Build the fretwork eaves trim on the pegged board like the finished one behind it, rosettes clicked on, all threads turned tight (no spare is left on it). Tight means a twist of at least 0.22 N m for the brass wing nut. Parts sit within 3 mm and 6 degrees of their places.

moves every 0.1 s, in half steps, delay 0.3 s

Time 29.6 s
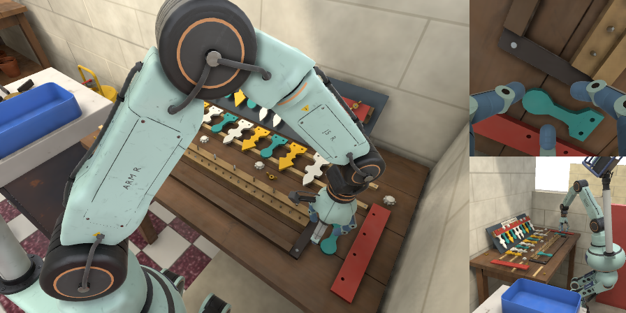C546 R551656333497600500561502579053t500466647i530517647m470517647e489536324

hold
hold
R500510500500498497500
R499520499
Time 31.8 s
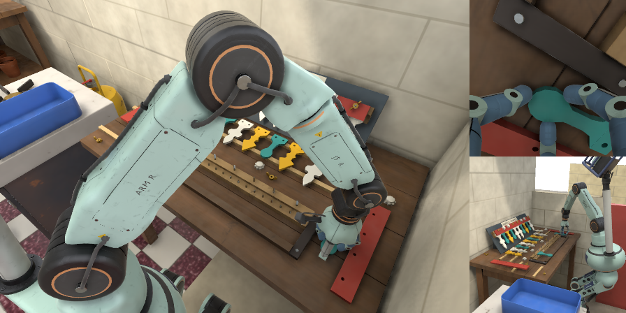C546 R554667329500600501560499580038t500474647i523513647m476514647e495542324

hold
R499494501
R499480501t500508497i490494496m510494496
R490458504
R476434507
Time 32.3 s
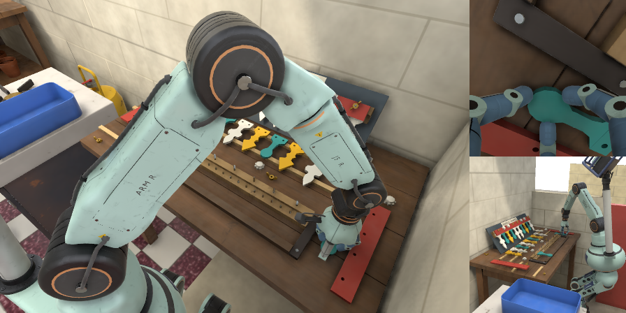C546 R554667329500600501560499580036t500474646i522513646m477514646e496542324

R455430514
R429446523
R412468528
R404486531
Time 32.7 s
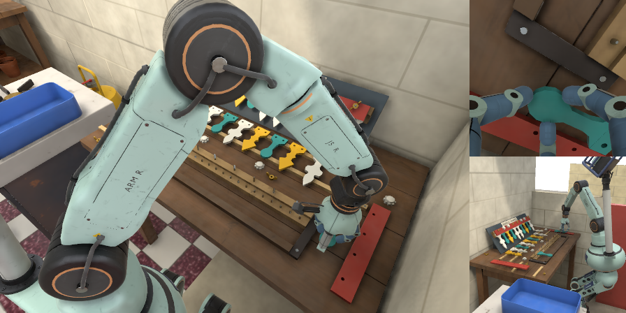C546 R551656330501600501560499580036t500475646i522513646m477514646e489537323

R401496531
R401500531499502501500
R410510529
R421528526
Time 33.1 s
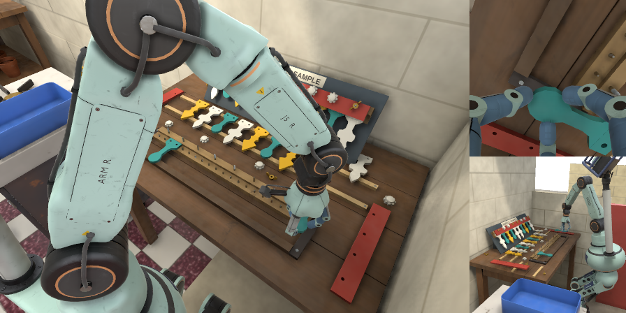C546 R531651337501600501560499580036t500475646i522513646m477514646e473527324

R449538517
R475540509
R493528501
hold
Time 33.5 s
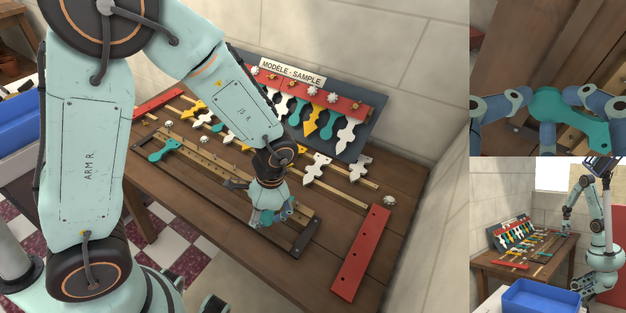C546 R513655343501600500560499580036t500475646i522513646m477514646e463523324

hold
R500500500
hold
R499504499
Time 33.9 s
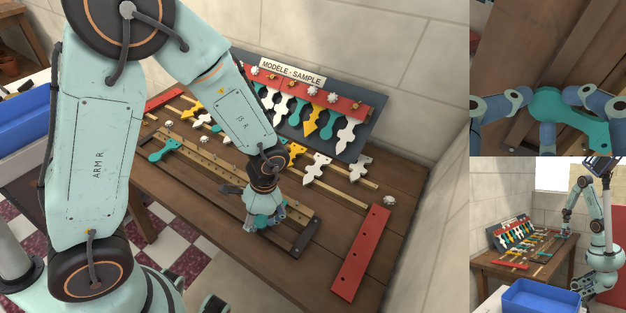C546 R511660343500600500560499580036t500475646i522513646m477514646e466525327

R497508497503502500500
R496512499
R497516500
R499512499
R499506499
